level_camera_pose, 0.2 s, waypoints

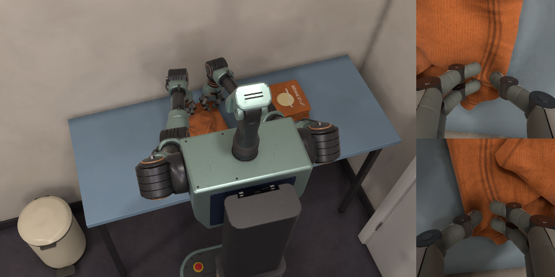R 25 1596 1216, -8 100 -3, -95 -8 -32, 9, tips 0 -13 145, 12 13 147, -12 13 147. L -88 1596 1175, 6 100 2, -95 7 -29, 10, tips 0 13 145, 12 -14 147, -12 -14 147. Base. Camera 1616, 1 84 55, 100 -1 0
R506899554492600497405492468009t500500500i500500500m500500500 L478899544506600502405507471010t500500500i500500500m500500500 B500500500

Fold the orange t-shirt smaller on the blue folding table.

R507899553492600497406491468013t500496502i500501500 L479899543506600502405507471012t500503501 B504502497
